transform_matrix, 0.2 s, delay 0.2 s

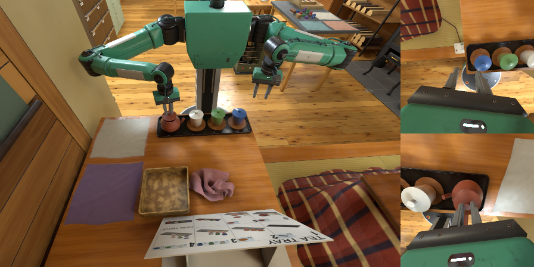R 439 -263 115, -1 0 -100, 25 -97 0, 16. L 468 160 219, -1 0 -100, -26 -97 0, 40. Base. Camera 1104 -180 725, -64 7 -76, 8 100 2
right matrix: 0.967 0.255 -0.005 0.439 0.255 -0.967 -0.003 -0.263 -0.006 0.002 -1.000 0.115; gripper: 0.016
left matrix: 0.966 -0.259 -0.006 0.468 -0.259 -0.966 0.002 0.160 -0.006 0.000 -1.000 0.219; gripper: 0.040
base: 0.000 0.000 0.000

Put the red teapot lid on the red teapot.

right matrix: 0.967 0.255 -0.005 0.440 0.255 -0.967 -0.003 -0.264 -0.006 0.002 -1.000 0.108; gripper: 0.010
